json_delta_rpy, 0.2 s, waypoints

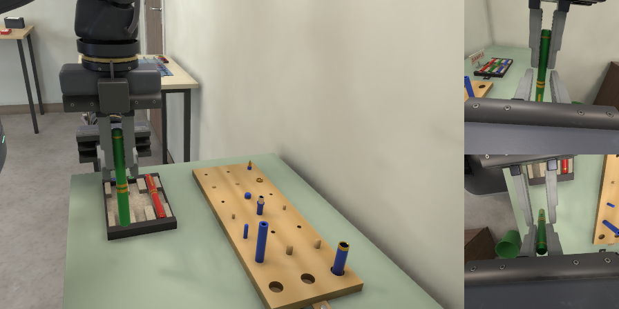R 370 -214 161, 0 0 -100, 100 -4 0, 13. L 370 -197 136, 0 -100 0, -100 0 0, 26. Base. Camera 347 -657 374, 35 83 -43, 93 -36 6

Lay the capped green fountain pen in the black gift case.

{"right": {"position": {"x": 0.4, "y": 8.8, "z": 0.5}, "rotation": {"roll": 0.5, "pitch": 0.1, "yaw": 0.3}, "grip": 0.00}, "left": {"position": {"x": -0.2, "y": 0.0, "z": 0.1}}, "base": {"forward": -0.2, "left": -0.2, "turn_left": 0.0}}
